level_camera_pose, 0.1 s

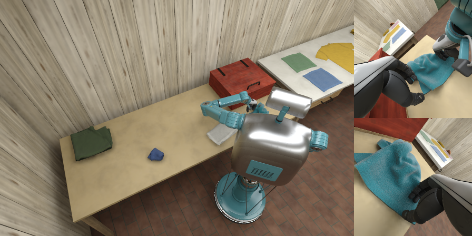R 678 1481 1067, 0 100 0, 71 0 71, 32, tips 15 23 125, 21 70 125, 4 70 125. L 549 1365 1145, 1 100 0, -86 1 -50, 35, tips 15 -22 124, 21 -72 126, 4 -72 125. Base. Camera 2299, -3 78 62, 100 4 0
R669870517500600500571500571032t500500500i500500500m500500500 L637841536501600500414501450035t500500500i500500500m500500500 B500500500

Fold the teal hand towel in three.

R670871517500600500571500571028t500504500i500497500m500497500 L637841536500600500414501450035
